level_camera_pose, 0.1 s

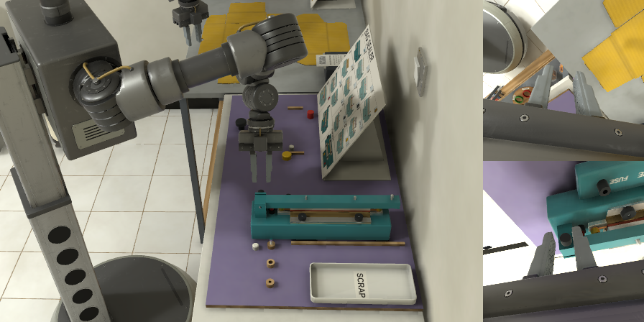R -6 1041 1143, -3 87 -49, 100 0 -6, 24. L -215 988 1782, 0 100 0, 82 0 57, 28. Base. Camera 1973, -4 65 76, 100 6 0
R499760536497587451600500494024 L446747696500600500582500557028 B500500500

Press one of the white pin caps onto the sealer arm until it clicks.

R498757539501597476600501507027
